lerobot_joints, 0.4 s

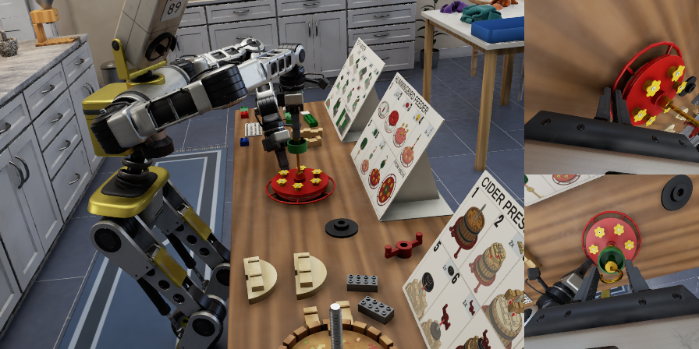R joints 110 1 -98 77 -69 88 63, 430 61 974, 0 0 -100, 19 -98 0, 46. L joints 95 61 -120 130 -116 43 112, 370 146 802, 27 -39 -88, 50 -73 47, 6. Torso joints 336. Base. Camera 688 -1250 1506, -24 86 -44, 97 22 -10
{"right_j1.pos": 109.5, "right_j2.pos": 1.5, "right_j3.pos": -97.7, "right_j4.pos": 77.1, "right_j5.pos": -69.4, "right_j6.pos": 87.7, "right_j7.pos": 63.2, "right_grip.pos": 42, "left_j1.pos": 94.9, "left_j2.pos": 60.8, "left_j3.pos": -119.7, "left_j4.pos": 129.9, "left_j5.pos": -116.1, "left_j6.pos": 42.6, "left_j7.pos": 112.4, "left_grip.pos": 6, "t1.pos": 336.4, "forward.pos": 0.0, "left.pos": 0.0, "turn_left.pos": 0.0}

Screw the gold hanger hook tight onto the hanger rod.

{"right_j1.pos": 106.2, "right_j2.pos": 1.8, "right_j3.pos": -93.4, "right_j4.pos": 77.2, "right_j5.pos": -73.6, "right_j6.pos": 90.8, "right_j7.pos": 16.3, "right_grip.pos": 42, "left_j1.pos": 94.9, "left_j2.pos": 60.8, "left_j3.pos": -119.7, "left_j4.pos": 129.9, "left_j5.pos": -115.9, "left_j6.pos": 42.7, "left_j7.pos": 112.2, "left_grip.pos": 0, "t1.pos": 336.4, "forward.pos": 0.0, "left.pos": 0.0, "turn_left.pos": 0.0}
